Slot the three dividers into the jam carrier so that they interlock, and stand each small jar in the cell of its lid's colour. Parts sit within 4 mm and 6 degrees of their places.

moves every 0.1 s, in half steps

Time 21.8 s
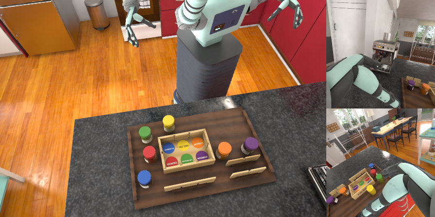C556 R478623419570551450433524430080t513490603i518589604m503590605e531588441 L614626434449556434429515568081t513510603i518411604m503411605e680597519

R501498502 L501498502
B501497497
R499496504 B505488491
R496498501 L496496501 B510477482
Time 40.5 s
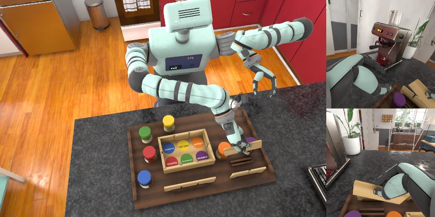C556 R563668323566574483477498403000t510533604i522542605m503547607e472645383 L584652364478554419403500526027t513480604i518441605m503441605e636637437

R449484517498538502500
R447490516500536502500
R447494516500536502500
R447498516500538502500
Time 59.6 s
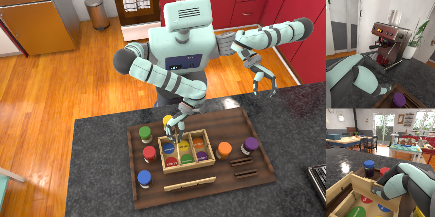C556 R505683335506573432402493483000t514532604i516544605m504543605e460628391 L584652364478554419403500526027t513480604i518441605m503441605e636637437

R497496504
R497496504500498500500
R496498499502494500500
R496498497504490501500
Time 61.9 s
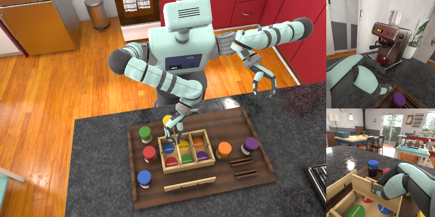C556 R504683334513575435404492473000t514532604i516544605m504543605e456628391 L584652364479554419403500526027t513480604i518441605m503441605e636637437

R498504502
R500504502
R500502500
R498502500
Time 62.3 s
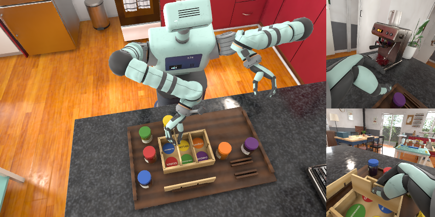C556 R504685334513575435404492473000t514532604i516544605m504543605e456629390 L584652364479554419403500526027t513480604i518441605m503441605e636637437

R498504500
R498506502
R497508504
R497506504
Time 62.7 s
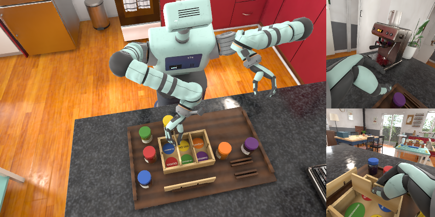C556 R504686334513575435404492473000t514532604i516544605m504543605e457630390 L584652364479554419403500526027t513480604i518441605m503441605e636637437

R497502504
hold
hold
hold
R498502502
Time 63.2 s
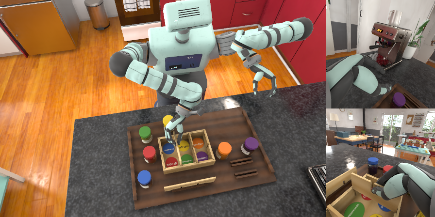C556 R504687334513575435404492473000t514532604i516544605m504543605e457630390 L584652364479554419403500526027t513480604i518441605m503441605e636637437

R498506502
R498510500
R498510500500500498500
R498510500
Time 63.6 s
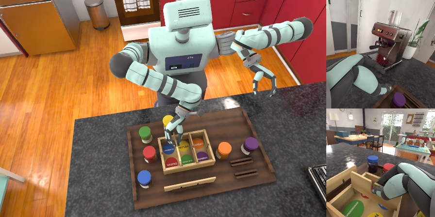C556 R504689335513575435404493473000t514532604i516544605m504543605e456631389 L584652364479554419403500526027t513480604i518441605m503441605e636637437

R498510500
R500510500500500498500
R500510502
R498510502
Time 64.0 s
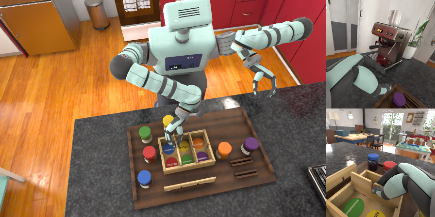C556 R504692335514575435404494473000t514532604i516544605m504543605e457632388 L584652364479554419403500526027t513480604i518441605m503441605e636637437

R498510502
R498510502
R498510502
R498510502
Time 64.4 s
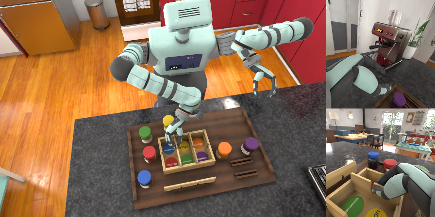C556 R504694334514575435404494473000t515532604i516544605m504543605e457633387 L584652364478554419403500526027t513480604i518441605m503441605e636637437

R498512502
R498512502
R498512502
R498508502
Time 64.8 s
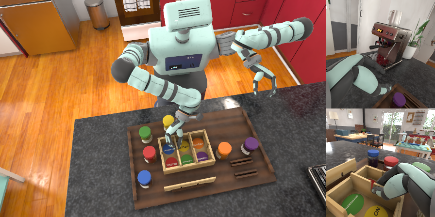C556 R504697334514575435404494473000t515532604i516544605m504543605e457635387 L584652364478554419403500526027t513480604i518441605m503441605e636637437

hold
hold
hold
Rt501509497i500494498m500497498 L484502487502506498500
R498496502t499500500i500499500m500499500 L468508473505512497500
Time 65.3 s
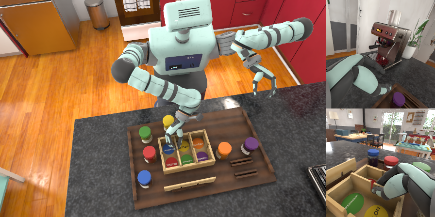C556 R504697334514575435404494473000t515532604i516544605m504543605e457635386 L583652363477555420404500527027t513480604i518441605m503441605e636637436

Rt500499500i500501500m500501500 L450514456505520495500
Rt500498500i500502500m500502500 L438516442505528495500
R498494502t500499500i500502500m500502500 L429522433505532493500
R498490502t500498500i500503500m500503500 L426524430505534493500
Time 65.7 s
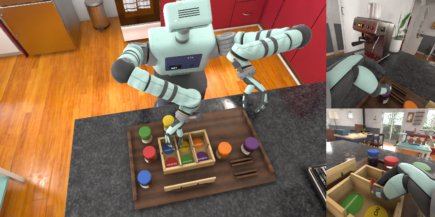C556 R504696334514575435404494473004t515529604i516546605m504545605e457635387 L570657351466560428411503545027t513481604i518441605m503441605e630638424

R498478502t499491500i500509500m500511500 L422526430505536493500e465518440
R497462504t499485500i501515500m500514500 L422526428507536493500
R491442509494502497500t499482500i501519500m500517500 L422526428507536493500
R484426514491504495500t499481500i502520500m499517500 L422528428505536493500
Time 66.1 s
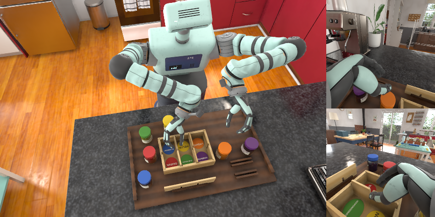C556 R504689335514574434404494473029t514517605i516559605m504558605e456631389 L553664335452566443426504567027t513481604i518441605m503441605e621642411

R475418520489504494500t499481500i501520500m499519500 L424530428505536493500
R463416529487504494500i501515500m499518500 L424530428505536493500
R454416534487502494500m500512500 L424532428505536495500
R450420537487502494500t500497500 L424534428505534495500
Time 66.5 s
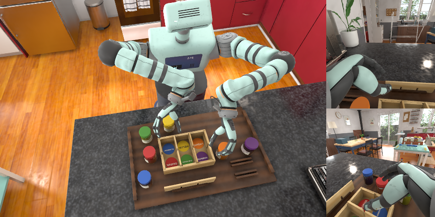C556 R496671340516567427403497476068t513499605i517579605m503579605e446621398 L536671319443572461446504584027t513481604i518441605m503441605e609649399

R447424541487504494500 L424538430505534493500
R447428541489504494500 L426540430505536493500
R447436541489504494500 L433544435505534495500
R452448539489504494500 L442546445505530495500
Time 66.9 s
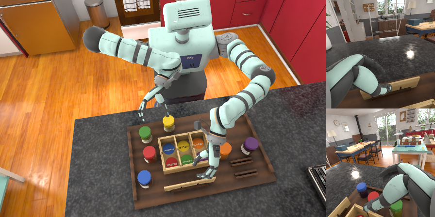C556 R486657347517560422403499478070t513498605i518580605m504580605e433616410 L522680306439576478468501595027t513481604i518441605m503441605e591658390

R463470531492504497500 L459542461503522496500
R474490522494504499500 L477536478500516498500
R488496512496502499500 L493520491
L500504500498502500500
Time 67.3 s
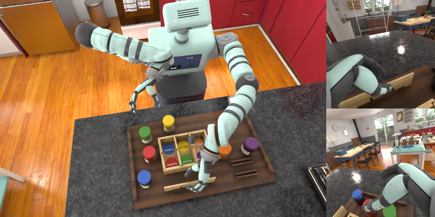C556 R478652353517554418402500480070t513498605i518580605m504580605e426615415 L514689298439579490483499598027t513481604i518441605m503441605e579664387

hold
L503496505
R502498502
hold
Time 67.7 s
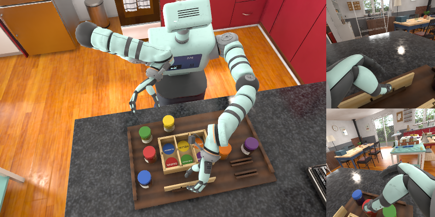C556 R478652353517554418402500480070t513498605i518580605m504580605e426615415 L514689298439579490483500599027t513481604i518441605m503441605e579664387

R504498503
hold
L503494505
hold
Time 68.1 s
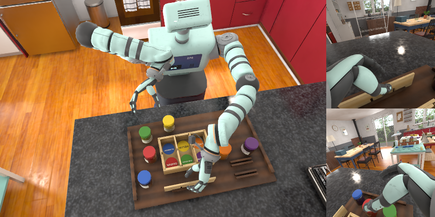C556 R479652353517554418402500480070t513498605i518580605m504580605e427615415 L514689298439579490483500599027t513481604i518441605m503441605e579664387

L501496504
hold
L501510504t500496500i500505500m500504500
L501532506
L501542506t500496500i500505500m500504500
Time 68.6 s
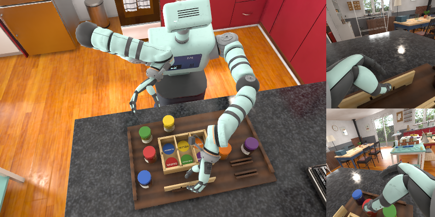C556 R479652353517554418402500480070t513498605i518580605m504580605e427615415 L514693298439579490483500599022t513478604i518444605m504443605e580666387

L501534504t500496500i500505500m500505500
L501520504i500505500
Lt499497500i500505500m500505500
Lt499497500i500505500m500505500
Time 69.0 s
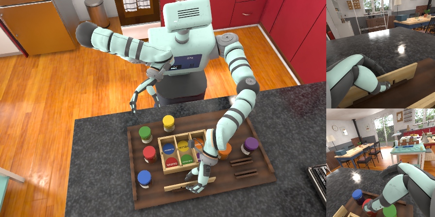C556 R479652353517554418402500480070t513498605i518580605m504580605e427615415 L514698298439579490483500599013t513475604i518449605m504448605e581669387

L501496504t500496500i500505500m500505500
Lt500496500i500506500m500505500
Lt500496500i500506500m500505500
Lt500496500m500505500
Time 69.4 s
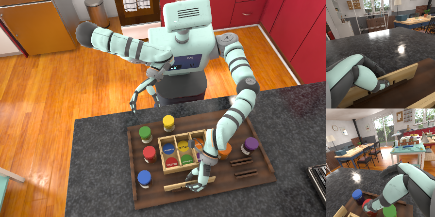C556 R479652353517554418402500480070t513498605i518580605m504580605e427615415 L514698298439579490483500599004t513471604i518455606m504454605e581669387

Lt500499500i500502499m500501500
Lt501491497i499507497m500502498
Lt502483493i499512494m500504497
Lt503477489i499513493m500506496
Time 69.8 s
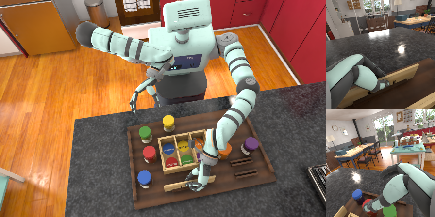C556 R479652353517554418402500480070t513498605i518580605m504580605e427615415 L514698298439579490483500599001t513471604i518458605m503456604e581669387

Lt503477490
R502496502 Lt503476489i498514493m501506497
Lt503478491i501517493
hold
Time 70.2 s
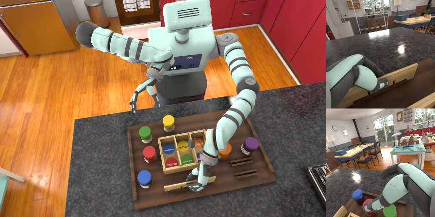C556 R479652353517554418402500480070t513498605i518580605m504580605e427615415 L514698298439579490483500599000t512468604i516457606m504456604e581669387

Lt504478491i500514494m500507497
hold
Lt504477490
Lt504478491
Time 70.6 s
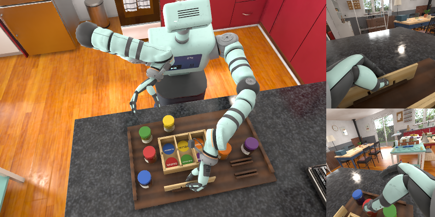C556 R479652353517554418402500480070t513498605i518580605m504580605e427615415 L514698298439579490483500599000t513468604i516456606m503456605e581669387

Lt504479491m501508497
Li501512495
hold
hold
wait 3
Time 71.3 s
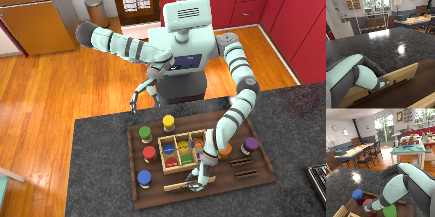C556 R479652353517554418402500480070t513498605i518580605m504580605e427615415 L514698298439579490483500599000t514468604i518456606m505456606e581669387

L501480504
L501460506
L500442516498500500500
L499432532
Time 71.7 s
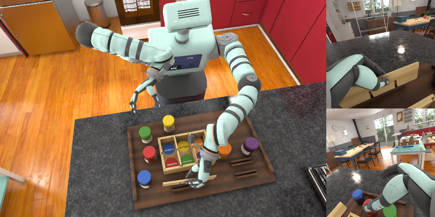C556 R479652353517554418402500480070t513498605i518580605m504580605e427615415 L514689300439579489483501599000t514468604i518456606m505456606e582665387

L500432555496500499500
L499440575494500499500
L497454589
L496466592498502500500
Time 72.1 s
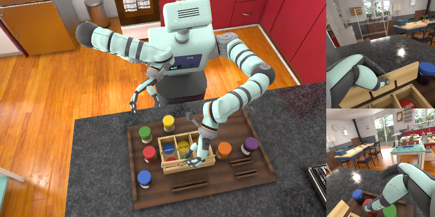C556 R479652353517554418402500480070t513498605i518580605m504580605e427615415 L513678316440578486483504598000t514468604i518456606m505456606e593655391

L497480589496502497500e542484516
L496494580e532492513
L497508560498500500500
L498516538
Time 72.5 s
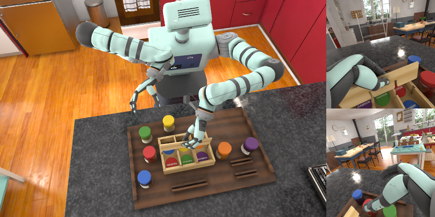C556 R479652353517554418402500480070t513498605i518580605m504580605e427615415 L512678331440579484483507598000t514468604i518456606m505456606e601652394

L499514518
hold
hold
hold
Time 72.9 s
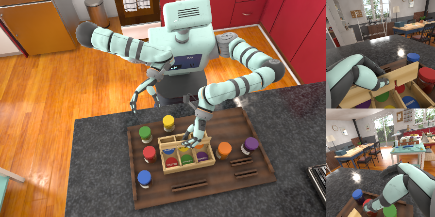C556 R479652353517554418402500480070t513498605i518580605m504580605e427615415 L512680332440579484483507598000t514468604i518456606m505456606e602653395

L504504503496498497500
L504508503492496497500
L504506503494496497500
hold
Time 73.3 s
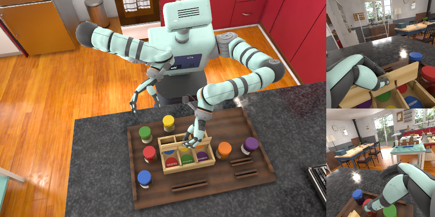C556 R479652353517554418402500480070t513498605i518580605m504580605e427615415 L513682332442579480481510598000t514468604i518456606m505456606e602653395

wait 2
L500498502
L500504502
L500508502498500502500
L499508504
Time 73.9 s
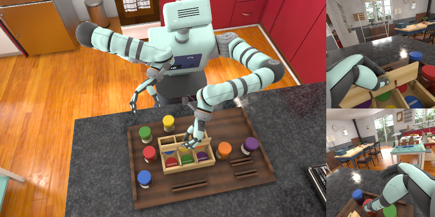C556 R479652353517554418402500480070t513498605i518580605m504580605e427615415 L513683332442579480481511598000t514468604i518456606m505456606e602654394

L499506504
L500508502
L502508502
L504506503
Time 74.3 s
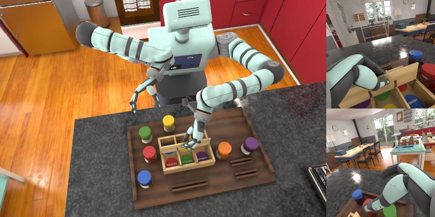C556 R479652353517554418402500480070t513498605i518580605m504580605e427615415 L512685332442579479481511597000t514468604i518456606m505456606e602655394

L506506503
L504504503
L500506502
L500508502
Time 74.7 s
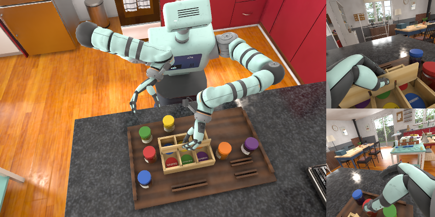C556 R479652353517554418402500480070t513498605i518580605m504580605e427615415 L513687332442579479481511597000t515468604i518456606m505456606e602656394

L500510502
hold
hold
hold
L502502502
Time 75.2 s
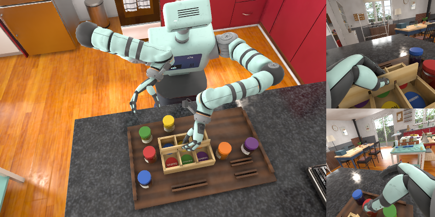C556 R479652353517554418402500480070t513498605i518580605m504580605e427615415 L513688332442579479481511597000t515468604i519456606m505456606e602657394

L502506502500500498500
L500508502
L500508502500500498500
L502508502
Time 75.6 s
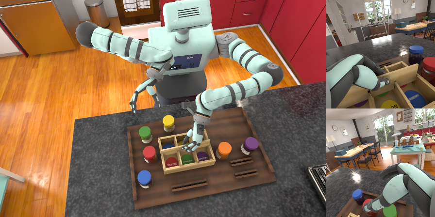C556 R479652353517554418402500480070t513498605i518580605m504580605e427615415 L513690332443580480481511598000t515467604i519455606m505456606e602657393

L502510502500500498500
L502510502
L502512502500500498500
L502512502
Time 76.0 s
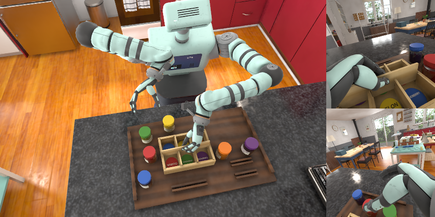C556 R479652353517554418402500480070t513498605i518580605m504580605e427615415 L513692332444580480481511598000t515467604i519455606m505456606e602658393

L502512502
L502510502
L499510504
L499512504
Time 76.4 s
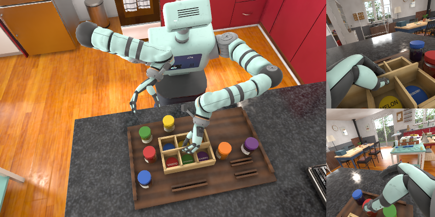C556 R479652353517554418402500480070t513498605i518580605m504580605e427615415 L513695332444580480481511598000t515467604i519455606m505456606e602659393

L500512502
L500510502
L500510502
L500508502
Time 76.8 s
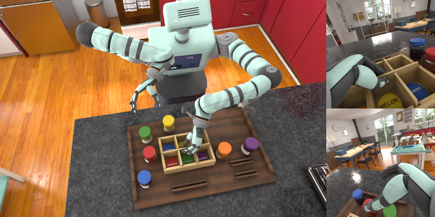C556 R479652353517554418402500480070t513498605i518580605m504580605e427615415 L513697332444580480481512598000t515467604i519455606m505456606e602661393

hold
L498504502
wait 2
Ri500501500m500499500
Rt500498500i499503500m500488498
Rt500495500i497506500m500469486
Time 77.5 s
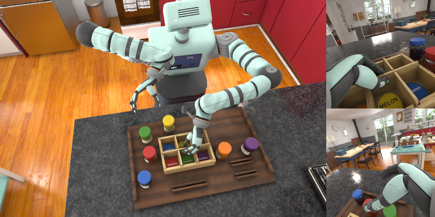C556 R479652353517554418402500480070t513497605i517581605m504578605e427615415 L513697332444580480481512598000t515467604i519455606m505456606e602661393

Rt500493499i496507499m501460467
Rt500494499i496505499m502469463
hold
hold
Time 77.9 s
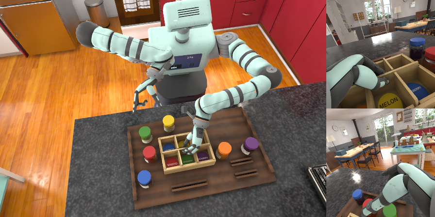C556 R479652353517554418402500480059t512491604i513588604m505538569e427615415 L513697332444580480481512598000t515467604i519455606m505456606e602661393

Rm500498494
Rt500502500i500499500m500499496 Lt501481492
Rt500508501i500495501 L498502502t501491497i499506498m500504498
Ri500496501 L498500502t500501500i500499500m500499500
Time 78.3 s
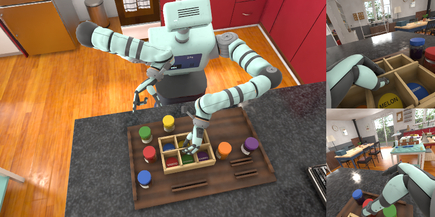C556 R479652353517554418402500480056t513492604i513587604m505536563e427615415 L513697332444580480481512598000t515467604i519455606m505456606e602661393

Rt500504501i500496501 L498498502
Rt500507501i500491501m500500499 L498496502t500502500i500498500m500498500
R499504494t500501500i500496500m500501500 Lt500502500i500498500m500498500
R499516482502502500500t500508501i500493501m500500499 L499492504t500503500i500497500m500497500
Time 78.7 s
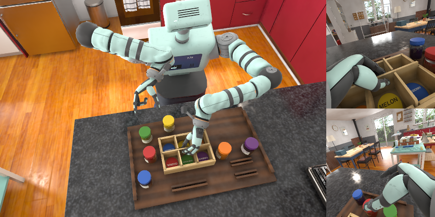C556 R479653352517554418402500480045t513500605i513578606m505536562e427615414 L513697332444581480481511598004t515470604i519453606m505453606e602661393

R497532463504504501500t500498500i500502500m500500501 L501480504t499509500i500490499m500491500
R498546447504506501500i500502500 L502464502t498514500i499486499m500486499
R497560437506506501500 L515446506501504506500t498518500i499482499m499483499
R496570435506506501500 L536432516504510515500t498519500i499482500m499482500
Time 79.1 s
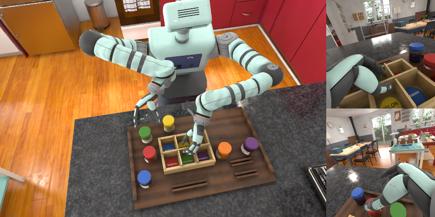C556 R478663341513558419401501484047t513499605i513580606m505536563e431620406 L514690332443580481482511598029t514482605i518440606m505441605e603657394

R497574443506508503500 L557428527505516519500t499519500i500482500m499481500
R499574453506508503500 L574430533505518523500t500516500i500485500m500484500
R501566470504504501500 L583434539506518525500t500509500
R500552486502502500500 L587438541507520523500m500495500
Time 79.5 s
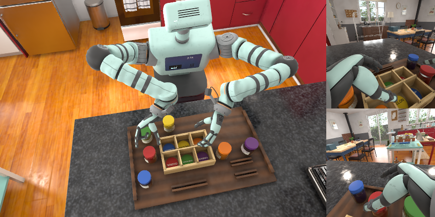C556 R477678330508561421401500489047t513498605i513580606m505536563e436628396 L526677338430571490491505599065t513500605i518422606m504423605e621657405

R499530496502502500500 L585446541507520523500
L583456539505518521500
L570474533505514519500
L551496524504510515500
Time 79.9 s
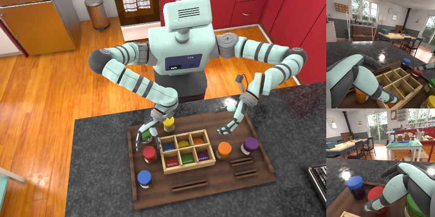C556 R477684329507562422400500490048t513498605i513580606m505536563e437630394 L544666346419559502504501600070t513502605i518420606m504420606e635660418

L528504514503508509500
hold
L500498502
hold
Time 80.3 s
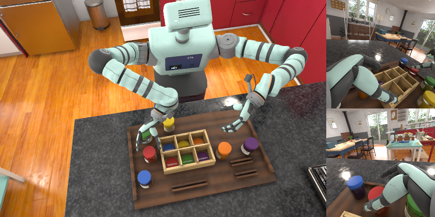C556 R477684329508562422400500490048t513498605i513580606m505536563e437630394 L549667349416554507508500600070t513502605i518420606m504420606e638662421

hold
hold
hold
R496498501 L496500501
hold
